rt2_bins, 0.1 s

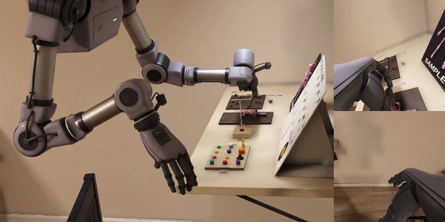R 326 -305 162, -8 23 -97, 84 -50 -19, 96, tips 15 -12 123, 26 105 124, 5 106 125, -16 106 122, -40 102 103. L 428 549 83, 16 14 -98, 26 -96 -10, 0, tips 15 -38 108, 21 -51 110, 5 -45 62, -12 -43 56, -28 -40 51. Base. Camera 678 -1446 724, -28 91 -32, 96 26 -11

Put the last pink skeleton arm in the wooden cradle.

0 128 128 128 128 128 128 0 128 128 128 128 128 128 128 128 128 128 128 128 128 128 128 124 120 127 123 129 140 255 128 128 128 128 128 128 128 128 128 128 128 128 128 128 128 128 128 128
